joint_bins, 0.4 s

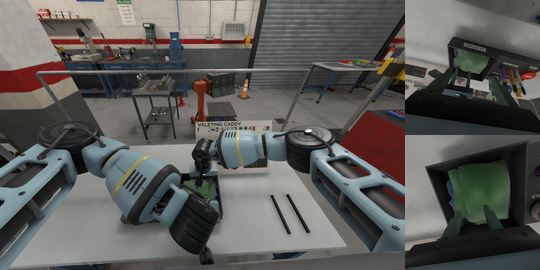R joints 91 11 -109 81 -89 70 -110, 440 -28 894, -6 -1 -100, 0 100 -1, 49. L joints 96 8 -105 131 55 -96 125, 295 2 1002, 49 -1 -87, 0 100 -1, 88. Torso joints 518. Base. Camera 96 -5 1455, 79 -4 -62, -5 -100 0

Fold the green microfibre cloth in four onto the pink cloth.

122 128 123 127 124 121 129 114 128 127 129 130 128 126 130 204 128 128 128 128
